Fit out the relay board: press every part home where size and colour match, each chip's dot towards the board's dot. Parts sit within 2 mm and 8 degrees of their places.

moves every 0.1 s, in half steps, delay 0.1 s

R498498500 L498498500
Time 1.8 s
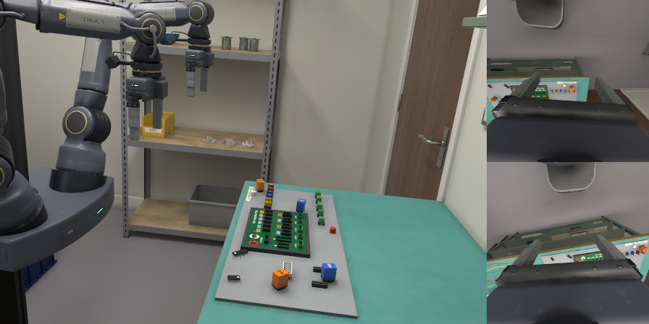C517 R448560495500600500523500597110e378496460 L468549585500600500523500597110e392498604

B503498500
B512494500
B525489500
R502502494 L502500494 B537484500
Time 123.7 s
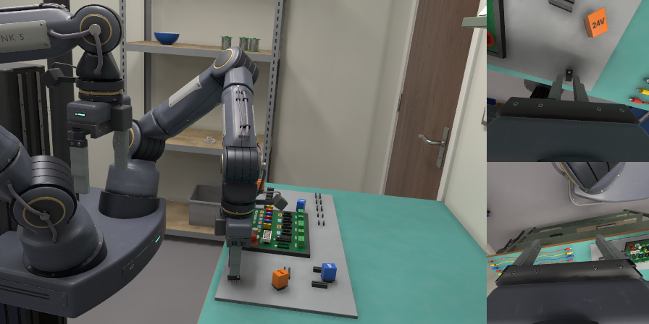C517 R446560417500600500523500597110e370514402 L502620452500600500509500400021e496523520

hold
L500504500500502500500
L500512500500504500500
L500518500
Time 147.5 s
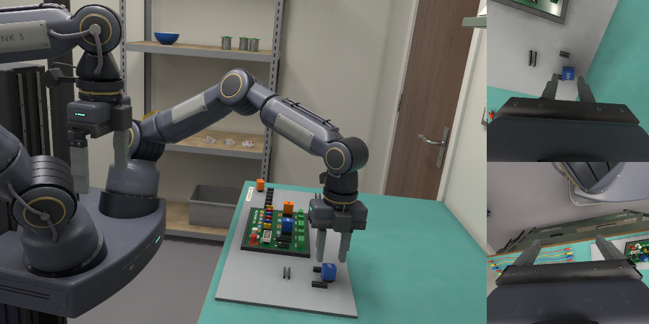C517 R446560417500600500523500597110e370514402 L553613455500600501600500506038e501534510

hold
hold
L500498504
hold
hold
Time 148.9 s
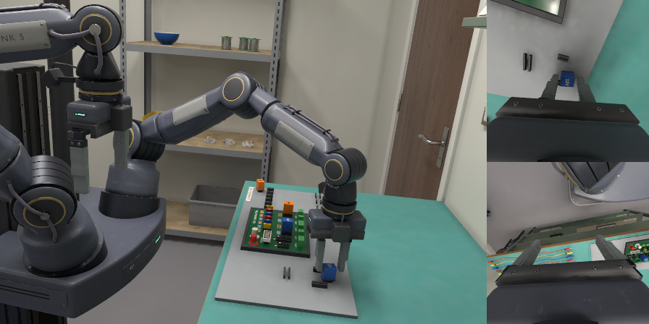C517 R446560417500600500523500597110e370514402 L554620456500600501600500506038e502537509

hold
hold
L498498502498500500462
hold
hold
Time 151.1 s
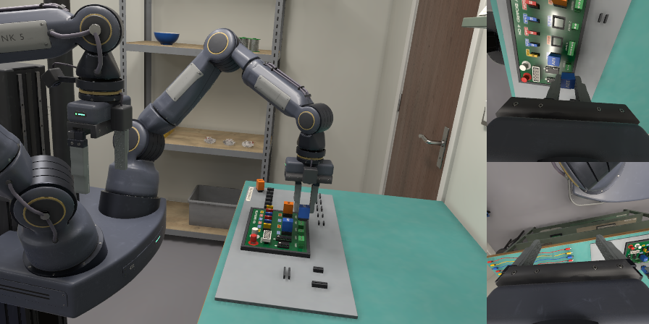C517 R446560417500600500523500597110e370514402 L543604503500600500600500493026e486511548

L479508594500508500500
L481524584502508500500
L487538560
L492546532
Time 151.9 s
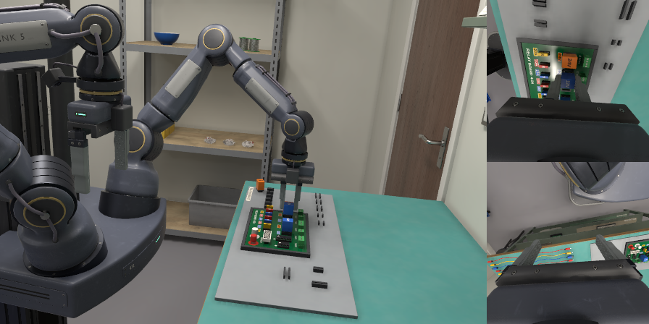C517 R446560417500600500523500597110e370513402 L539614524500600500599500487026e483511557

L498498500
hold
hold
L498498500
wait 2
L498506500
L498512500
L498516500
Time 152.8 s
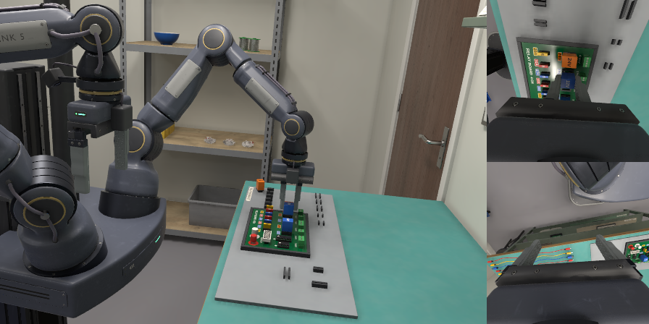C517 R446560417500600500523500597110e370513402 L539615524500600500599500487026e484511556

L498520500
L498530500
L498540502
L500540502
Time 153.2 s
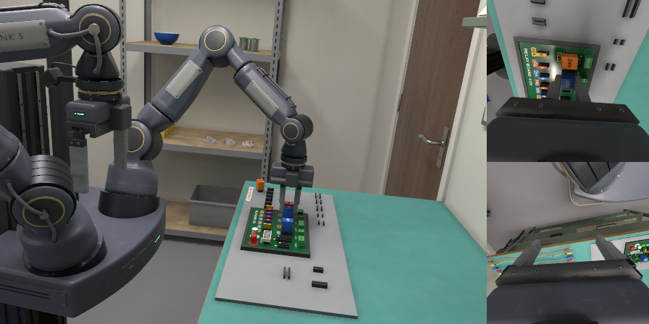C517 R445560417500600500523500597110e370513402 L538617524501600501599499487026e485512556

L500532502
L498518502
L498504502
L498502502
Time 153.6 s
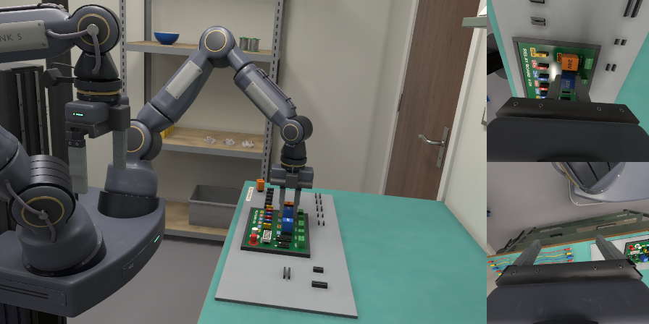C517 R446560417500600500523500597110e370514402 L538617524500600500599500487026e484512556

hold
L500500500
hold
L500500500500500500510
L500500500500500500507
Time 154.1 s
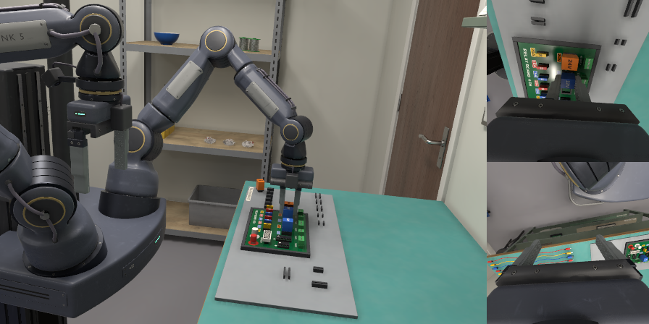C517 R446560417500600500523500597110e370513402 L538617524500600500599500487026e484512556

hold
L498500502
L498496502
L498480502
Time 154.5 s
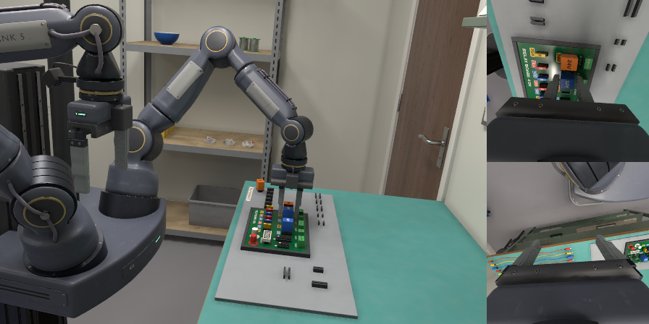C517 R446560417500600500523500597110e370513402 L539617524500600500599500487033e484512556

L498462500
L496460506
L492470516500498500500
L486484546500492500500
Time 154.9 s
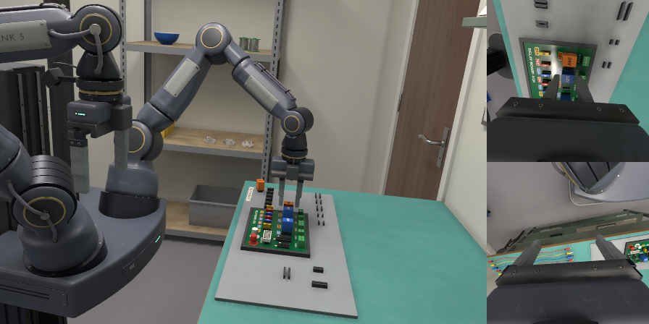C517 R446560417500600500523500597110e370513402 L538611524500600500599500487033e482510557

L481494574500488500500
L475500598500486500500
L471500604500484500500
L469498608500482500500
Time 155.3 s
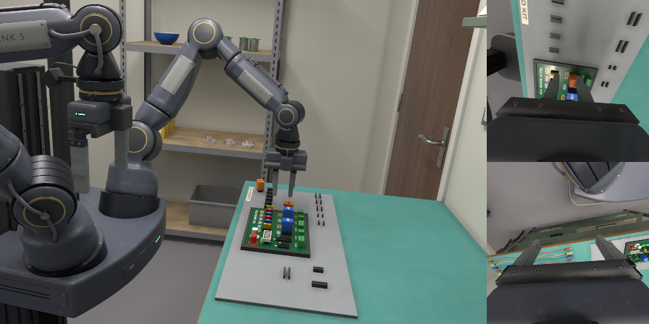C517 R446560417500600500523500597110e370513402 L534610540500600500600500496033e475507562

L471498606500482500500
L471500608500484500500
L471500608500484502500
L471502606500484502500
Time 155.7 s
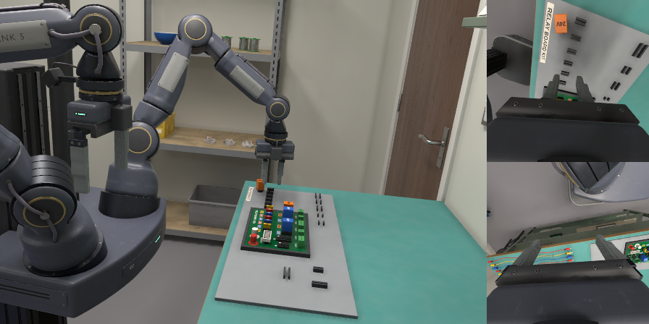C517 R446560417500600500523500597110e370513402 L527610566500600500600500510033e465505569

L473506600500484500500
L477512578502486500500
L486514552502492500500
L494510524
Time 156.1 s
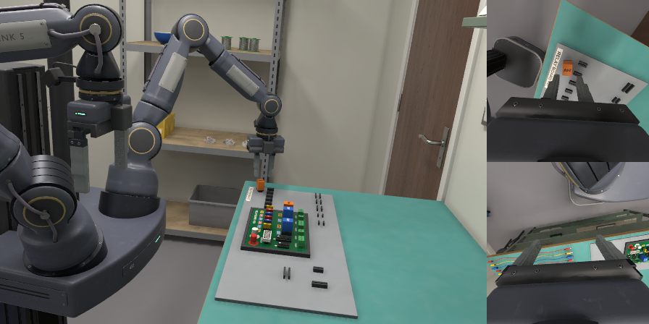C517 R446560417500600500523500597110e370513402 L523612582500600500598500519033e462505572

L496502508500498500500
L498498500
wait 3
L500500498
hold
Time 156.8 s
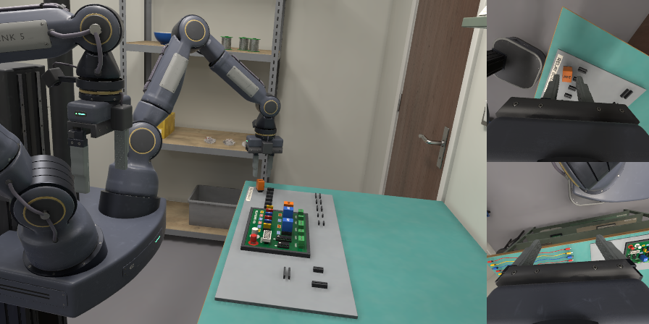C517 R446560417500600500523500597110e370513402 L523613583500600500598500520033e463505572

hold
hold
L498516498500502500500
L496532498
L496536500
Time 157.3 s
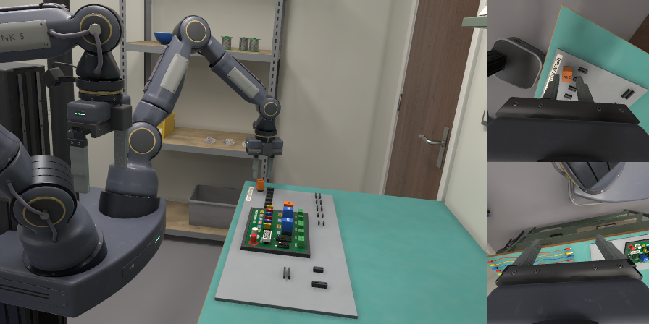C517 R446560417500600500523500597110e370513402 L523616583499600500598501519033e464506573

L496526500
L498514500
hold
hold
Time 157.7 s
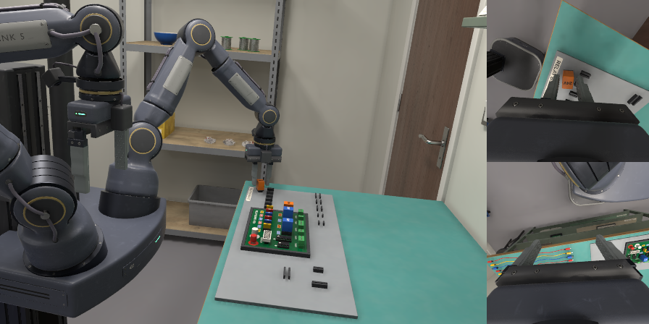C517 R446560417500600500523500597110e370513402 L522620583499600500598501519033e466508574

hold
L498498498500500498467
hold
hold
hold
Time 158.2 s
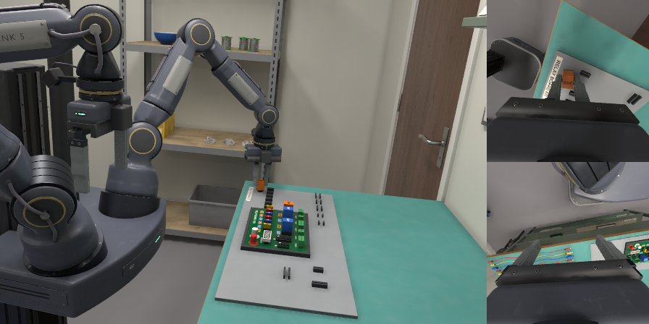C517 R446560417500600500523500597110e370513402 L522620583500600500598500519020e466507574

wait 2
L498490500
L498474500
L502446492500496500500
L506418476500488500500
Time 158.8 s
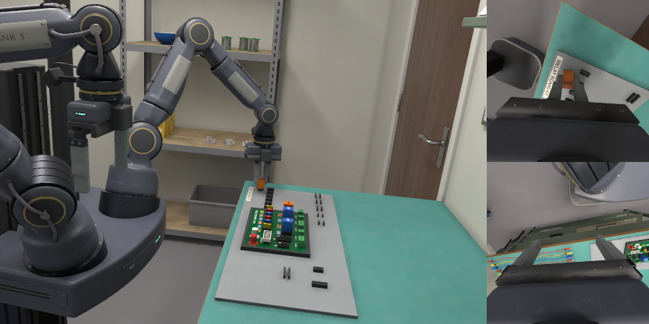C517 R446560417500600500523500597110e370513402 L522618583500600500598500519020e465507573

L510416448500474500500
L513440418500458500500
L519468400500448502500
L521488392500444502500
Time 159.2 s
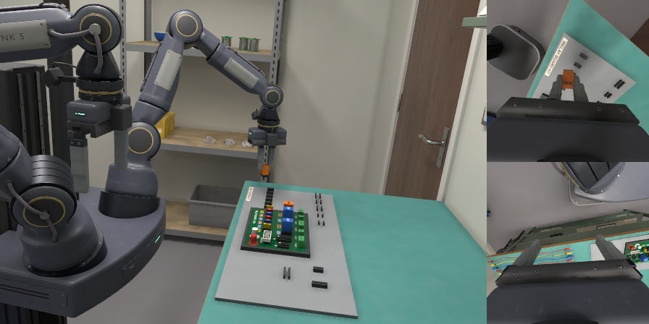C517 R446560417500600500523500597110e370513402 L525602570500600500591500541020e459502568

L521498392500444500500
L521500390498442500500
L521498390498442498500
L521498394500444498500
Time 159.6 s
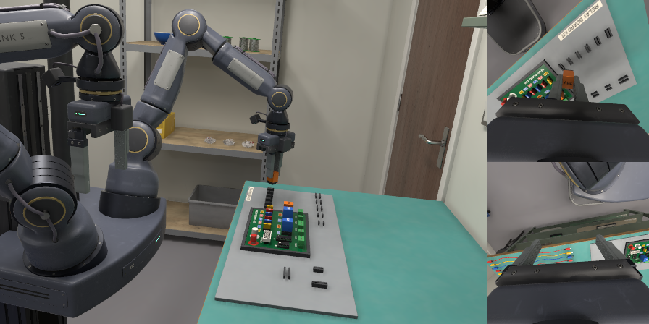C517 R446560417500600500523500597110e370513402 L530601547500600500567500574020e466503563

L519500394500444500500
L519500392498442500500
L519516398498446500500
L517540412498452500500
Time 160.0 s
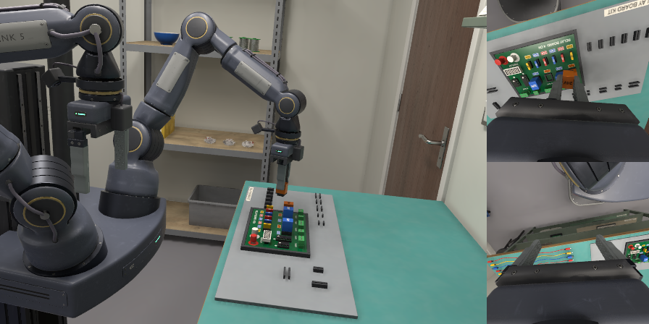C517 R446560417500600500523500597110e370513402 L534602528500600500538500593020e472504556

L511556440500466500500
L504554468500482498500
L500538490e522516494
L498518500e510508504
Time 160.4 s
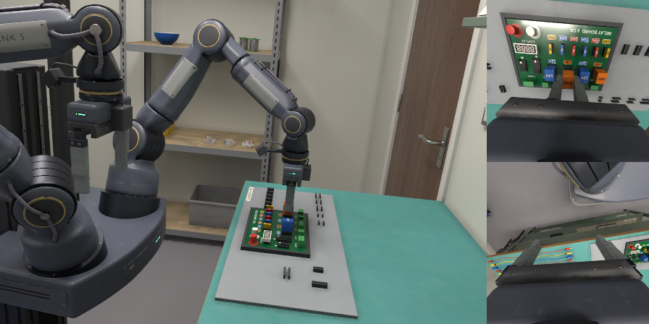C517 R446560417500600500523500597110e370514402 L537613513500600501513499599020e483509547

hold
hold
hold
hold
hold
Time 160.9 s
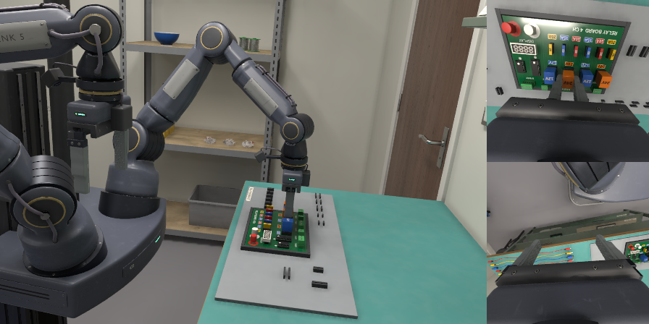C517 R446560417500600500523500597110e370514402 L537614514500600500513500599020e483509547

L498498504
hold
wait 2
L500504502
L500510502
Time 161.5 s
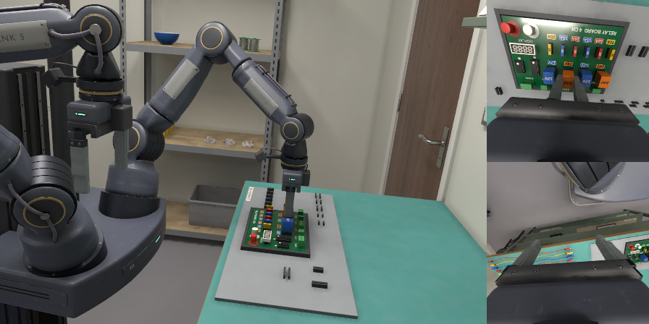C517 R446560417500600500523500597110e370514402 L537614514500600500513500599020e483509547

L500516502
L498520500
L498528500
L498536502
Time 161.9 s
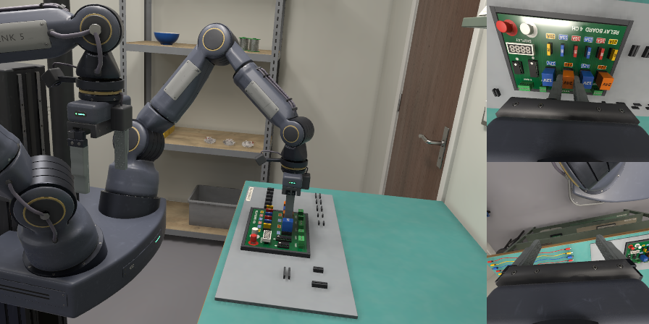C517 R446560417500600500523500597110e370513402 L537616514500600500513500599020e484510547

L500534502
L498530502
L498516502
L498504502
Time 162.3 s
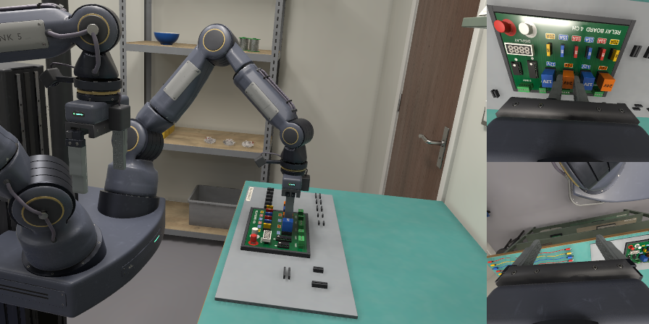C517 R445560417500600500523500597110e370513402 L537617514501600500513500599020e485511546

L498500502
hold
hold
hold
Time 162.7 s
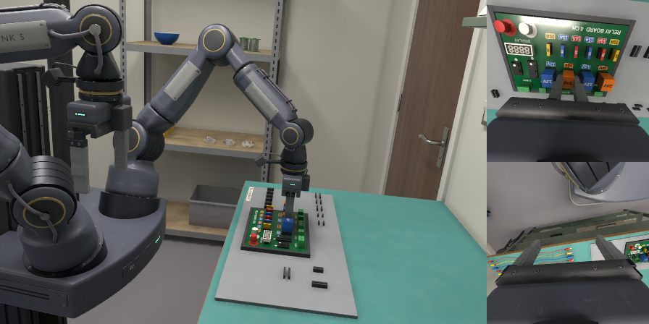C517 R446560417500600500523500597110e370514402 L537617514501600500513500599020e485510546

L498500502500500502510
L498500502500500502507
hold
hold
hold
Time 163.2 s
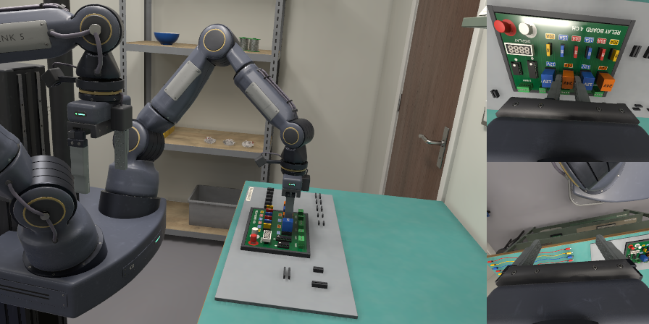C517 R446560417500600500523500597110e370514402 L537617514500600500513500599029e485510546

hold
L498496500
L498482500
L500464500
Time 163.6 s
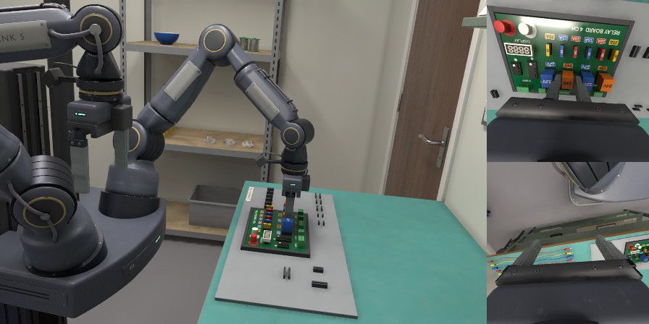C517 R446560417500600500523500597110e370514402 L537617514499600500513500599027e485510546

L500436502
L498414502
L496400504
L492400508
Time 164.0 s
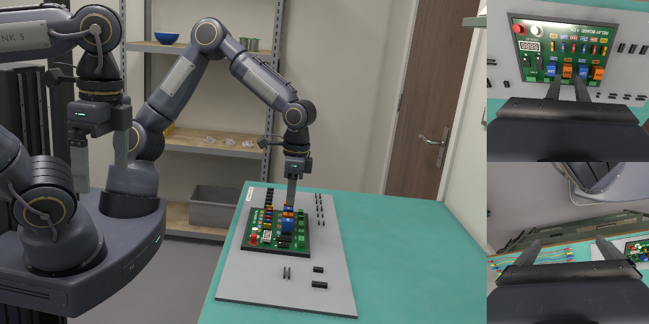C517 R446560417500600500523500597110e370514402 L537600514500600500513500599027e477506549

L476402528
L458414552
L441442575
L433470587
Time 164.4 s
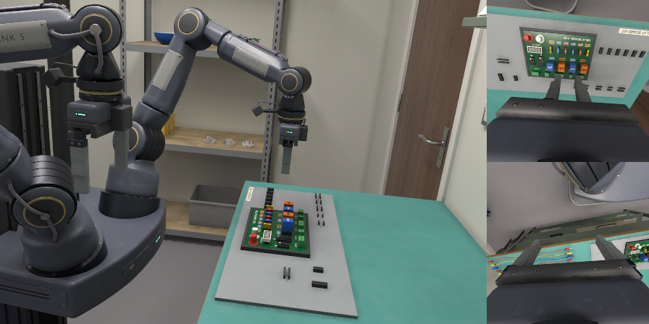C517 R446560417500600500523500597110e370514402 L532584521500600500513500599027e468501554

L429490591
L427496593
L427500593
L431500591500500500500
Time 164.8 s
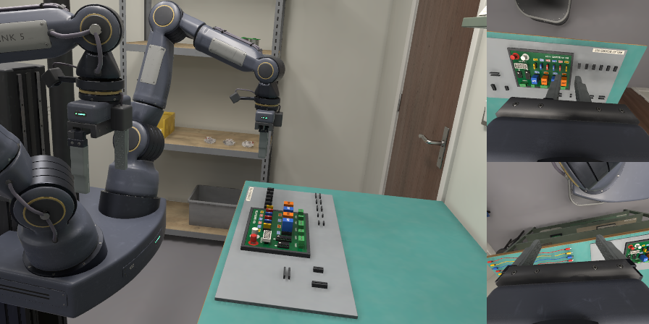C517 R446560417500600500523500597110e370513402 L515582542500600500513500599027e445498565

L431502589
L433502585
L449506564
L466506544
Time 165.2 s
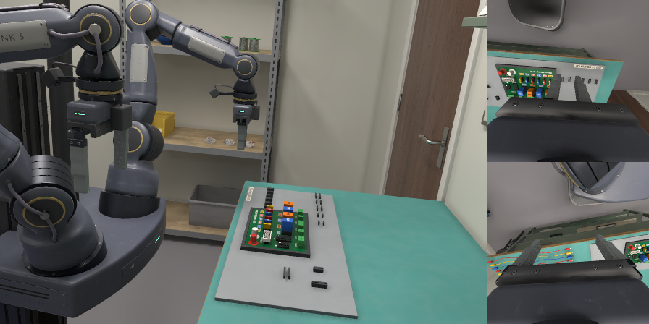C517 R446560417500600500523500597110e370513402 L503582558500600499513500599027e431498568

L484504520
hold
hold
L500500500
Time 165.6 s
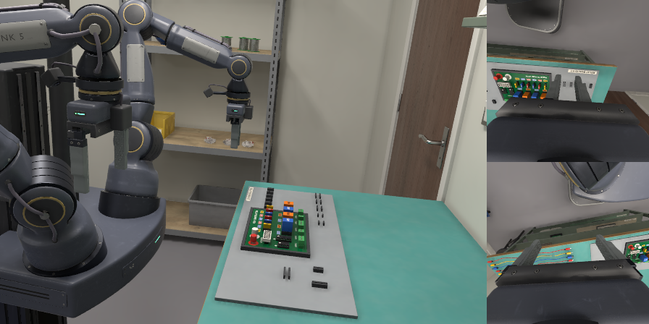C517 R446560417500600500523500597110e370513402 L500583562500600500513500599027e426499569

hold
hold
L500500500
hold
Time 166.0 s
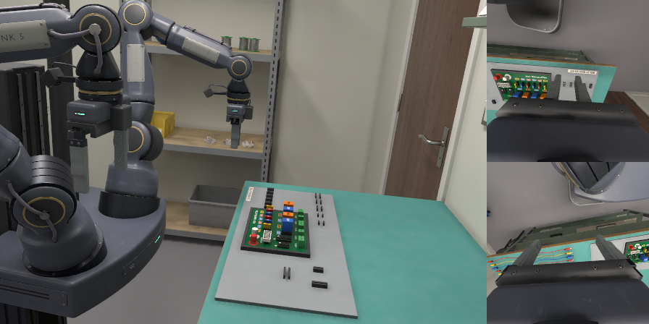C517 R446560417500600500523500597110e370514402 L500583562500600500513500599027e426499569

hold
L500500500
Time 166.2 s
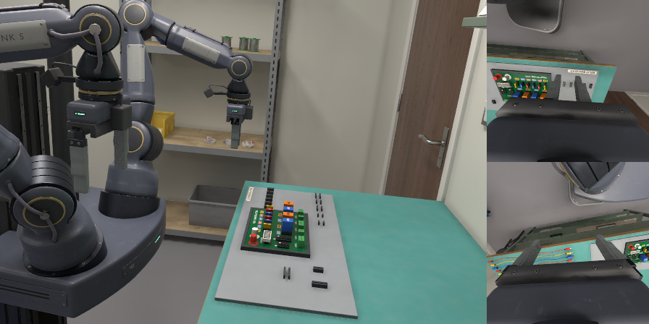C517 R446560417500600500523500597110e370514402 L500583562500600500513500599027e426499569

done
